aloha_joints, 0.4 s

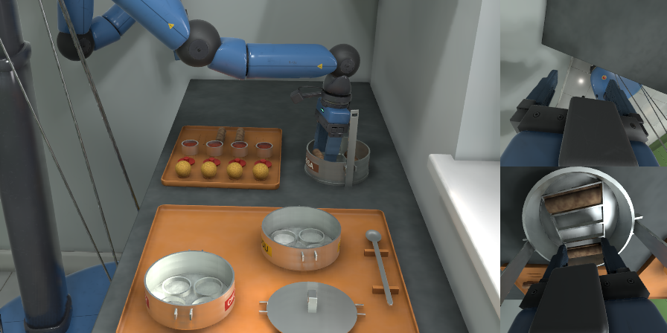R joints 0 38 49 0 -95 -4, 622 -213 870, -12 -1 -99, 8 -100 0, 64. L joints 32 -16 139 0 -113 -32, 303 356 967, 15 9 -99, 1 -100 -9, 94. Torso joints 740. Base. Camera 275 -1475 1494, 12 88 -45, 99 -13 0
[0.562, -0.271, 2.419, -0.001, -1.975, -0.562, 1.00, -0.007, 0.668, 0.861, -0.008, -1.653, -0.073, 0.69, 0.740, 0.000, 0.000, 0.000]

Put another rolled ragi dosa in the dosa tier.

[0.562, -0.271, 2.419, 0.000, -1.975, -0.563, 1.00, -0.007, 0.680, 0.798, -0.008, -1.602, -0.072, 0.84, 0.740, 0.000, 0.000, 0.000]
